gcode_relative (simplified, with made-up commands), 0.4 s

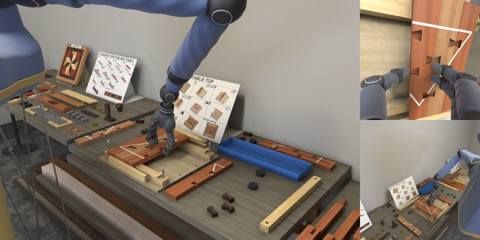R 455 -464 69, 12 25 -96, 40 87 28, 56, tips 0 -40 177, 15 39 179, -15 38 178. Base. Camera -776 -992 724, 88 31 -37, 32 -95 -2

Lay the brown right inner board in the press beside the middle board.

G91 G1 X12.1 Y25.9 Z36.4 A0.0 B0.0 C0.0 S56.1
